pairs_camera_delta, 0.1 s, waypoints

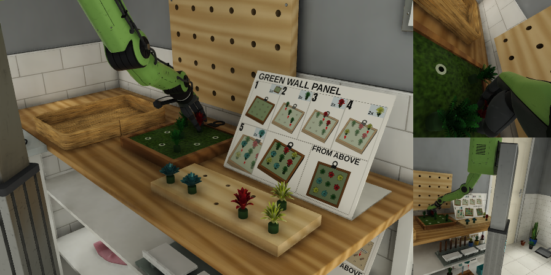R -29 -44 1473, 46 80 38, -8 -39 92, 22, tips 17 25 124, 21 63 125, 3 62 126, -13 64 121. Base. Camera 549, -4 -93 -36

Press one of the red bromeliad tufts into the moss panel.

position x=+0 y=-1 z=-2 rotation rx=-0.1 ry=+0.4 rz=+0.3 grip=+48 thumb thumb_x=-2 thumb_y=-26 thumb_z=-1 index index_x=+0 index_y=+24 index_z=+0 middle middle_x=+0 middle_y=+25 middle_z=-1 ring ring_x=+0 ring_y=+23 ring_z=+0 | base forward=+0 left=+0 turn_left=+0.0
